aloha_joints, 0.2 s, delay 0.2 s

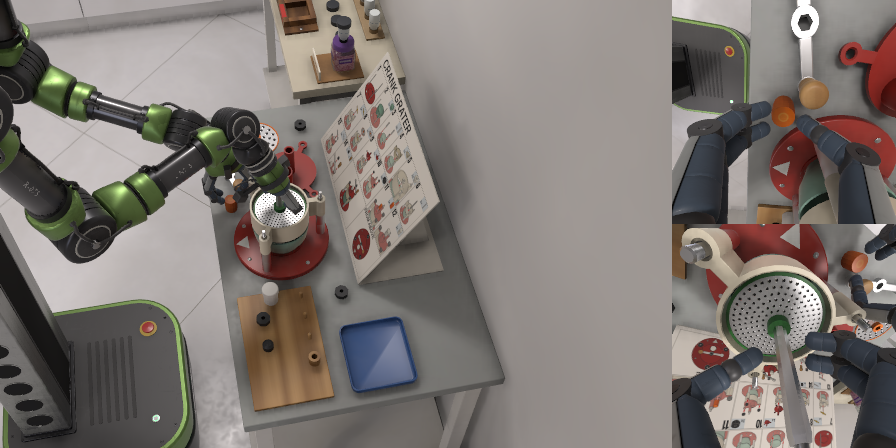R joints -32 9 85 -34 -82 -81, 527 5 157, 17 24 -96, -51 85 12, 37, tips 0 -28 130, 12 27 130, -12 27 130. L joints -22 -11 89 -23 -43 -142, 426 113 54, 0 -1 -100, 100 6 0, 25, tips 0 22 145, 12 -21 147, -12 -21 146. Torso joints 800. Base. Camera 407 -1062 1570, 13 56 -82, 98 -20 2
[-0.385, -0.186, 1.547, -0.409, -0.751, -2.485, 0.20, 0.000, 0.022, 0.145, 0.012, -0.021, 0.147, -0.012, -0.021, 0.146, -0.562, 0.149, 1.484, -0.596, -1.425, -1.407, 0.30, 0.000, -0.028, 0.130, 0.012, 0.027, 0.130, -0.012, 0.027, 0.130, 0.800, 0.000, 0.000, 0.000]

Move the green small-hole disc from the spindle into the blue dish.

[-0.235, -0.246, 1.701, -0.353, -0.826, -2.578, 0.34, 0.000, 0.030, 0.145, 0.012, -0.029, 0.147, -0.012, -0.029, 0.146, -0.562, 0.149, 1.483, -0.596, -1.425, -1.407, 0.29, 0.000, -0.028, 0.130, 0.012, 0.027, 0.130, -0.012, 0.027, 0.131, 0.800, 0.000, 0.000, 0.000]
